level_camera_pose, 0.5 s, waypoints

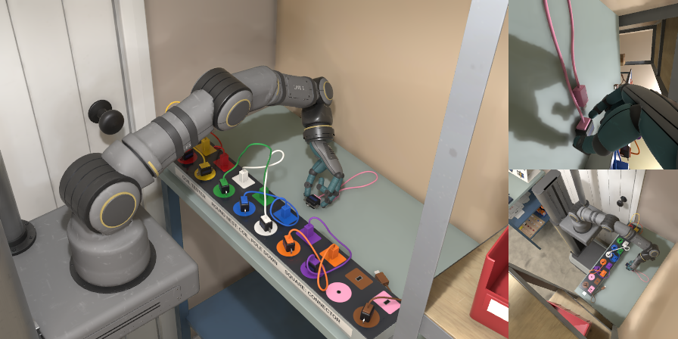R 139 961 1046, -41 82 -41, 71 0 -71, 20, tips 13 17 105, 13 62 106, 5 36 62. Base. Camera 1838, 1 65 76, 100 -1 0
R535740511459582459571500429020t500500500i500500500m500500500 B500500500

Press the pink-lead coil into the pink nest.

R535741511459582460571500429012t500505500i500493500
